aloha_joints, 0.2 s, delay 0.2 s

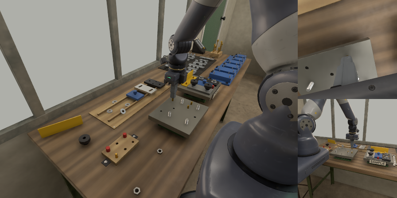R joints 30 42 102 1 36 -30, 404 -198 81, 0 0 -100, -1 -100 0, 0. Torso joints 535. Base. Camera 157 352 438, 48 -69 -54, -81 -58 2
[0.526, 0.738, 1.776, 0.010, 0.627, -0.522, 0.00, 0.535, 0.000, 0.000, 0.000]

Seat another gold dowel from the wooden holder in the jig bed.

[0.526, 0.782, 1.779, 0.010, 0.582, -0.522, 0.00, 0.535, 0.000, 0.000, 0.000]
